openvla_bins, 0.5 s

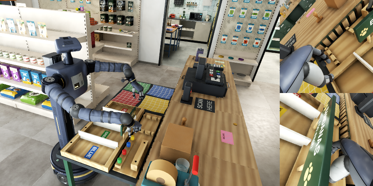R -50 277 1230, -5 87 49, 52 -39 76, 44, tips 14 17 124, 24 76 126, 6 76 125, -10 40 66, -21 39 60. L -22 42 1472, -6 87 49, -87 -29 41, 30, tips 15 -24 125, 24 -69 126, 6 -69 126, -10 -40 66, -21 -39 60. Base. Camera 929, 5 -87 -49

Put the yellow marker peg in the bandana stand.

127 145 138 128 126 127 117 128 128 128 128 128 128 128 128 128 128 128 128 128 128 128 128 128 128 128 128 128 78 128 128 128 128 128 128 128 128 128 128 128 128 128 128 128 128 128 128
